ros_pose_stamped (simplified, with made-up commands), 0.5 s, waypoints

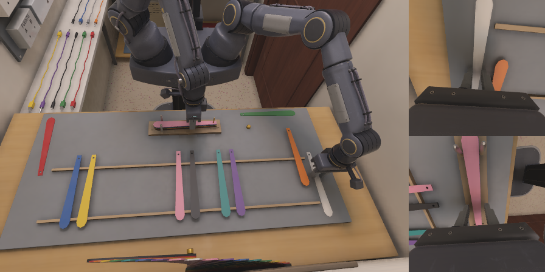R 383 8 876, 0 0 -100, -100 0 0, 35. L 599 431 844, 0 0 -100, -1 -100 0, 19. Base. Camera 857 -36 1552, -52 10 -85, 8 99 7
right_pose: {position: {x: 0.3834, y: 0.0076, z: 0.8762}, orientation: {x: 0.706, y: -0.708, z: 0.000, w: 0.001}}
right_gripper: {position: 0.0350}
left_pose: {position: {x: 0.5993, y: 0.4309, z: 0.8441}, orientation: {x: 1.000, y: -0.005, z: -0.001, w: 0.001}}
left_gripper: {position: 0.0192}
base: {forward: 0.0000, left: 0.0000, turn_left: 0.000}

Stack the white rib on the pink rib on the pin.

right_pose: {position: {x: 0.3922, y: 0.0047, z: 0.9169}, orientation: {x: 0.706, y: -0.708, z: 0.000, w: 0.000}}
left_pose: {position: {x: 0.5881, y: 0.4088, z: 0.8979}, orientation: {x: 0.999, y: -0.047, z: -0.001, w: 0.002}}
left_gripper: {position: 0.0141}
base: {forward: 0.0000, left: 0.0002, turn_left: 0.000}
